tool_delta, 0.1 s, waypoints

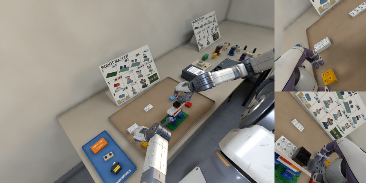R 207 634 601, 13 98 13, -69 0 72, 26, tips 16 26 124, 24 67 125, 6 67 125, -10 43 56, -22 42 51. L -18 730 405, 0 100 0, 72 0 -69, 48, tips 15 -15 124, 24 -78 125, 6 -78 125, -10 -40 66, -21 -39 59. Base. Camera 784, -5 68 73, 100 8 0

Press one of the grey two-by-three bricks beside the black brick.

R500501508500500500486t503530489i498484495m499486494r500499500l500500500 L500500500500500500501t500501500i500500500m500500500r500500500l500500500 B500499500
